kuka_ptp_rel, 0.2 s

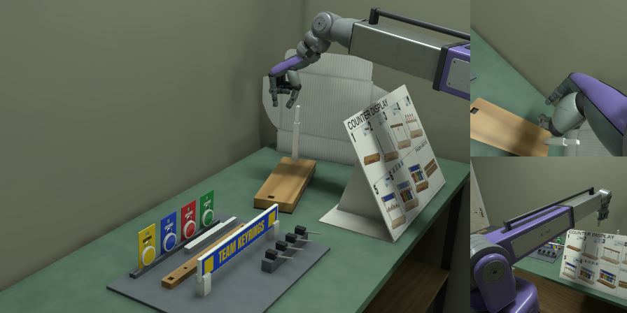R joints 16 96 220 18 -66 -27, 817 -154 238, -5 5 -100, 99 15 -4, 7, tips 15 29 122, 15 66 123, 7 37 87, -9 31 79, -18 32 70. Torso joints 694. Base. Camera 79 1247 697, 50 -79 -36, -84 -54 2

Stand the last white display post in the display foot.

PTP_REL {A1 -3.71, A2 -1.42, A3 -15.8, A4 -3.15, A5 2.39, A6 5.17}
GRIP(7.0)
